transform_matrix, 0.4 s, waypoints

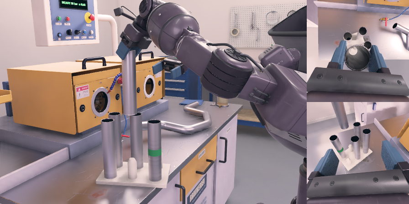R 531 -378 380, 85 45 -28, 50 -86 10, 94. L 721 -195 474, 40 -50 -77, -79 -61 -1, 48. Camera 904 784 535, -26 -94 -23, -96 27 -2
right matrix: 0.200 0.496 0.845 0.531 0.226 -0.863 0.453 -0.378 0.953 0.100 -0.285 0.380; gripper: 0.094
left matrix: 0.464 -0.790 0.402 0.721 -0.611 -0.614 -0.501 -0.195 0.642 -0.013 -0.767 0.474; gripper: 0.048

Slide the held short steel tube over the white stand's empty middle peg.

right matrix: 0.199 0.494 0.846 0.531 0.224 -0.864 0.451 -0.378 0.954 0.100 -0.283 0.380
left matrix: 0.468 -0.789 0.398 0.719 -0.605 -0.615 -0.506 -0.194 0.644 -0.004 -0.765 0.326; gripper: 0.039
